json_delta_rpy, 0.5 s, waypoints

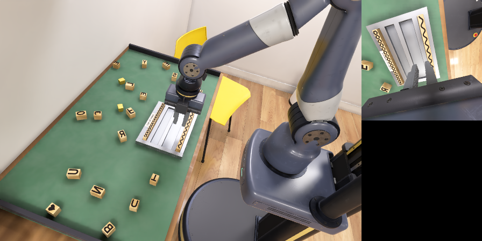R 419 40 88, 0 0 -100, -100 -3 0, 18. Base. Camera 351 536 627, 9 -68 -73, -94 -29 15

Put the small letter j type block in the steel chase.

{"arm": {"position": {"x": 120.9, "y": 14.8, "z": 0.2}, "rotation": {"roll": -0.1, "pitch": 0.3, "yaw": 9.8}, "grip": 0.35}}
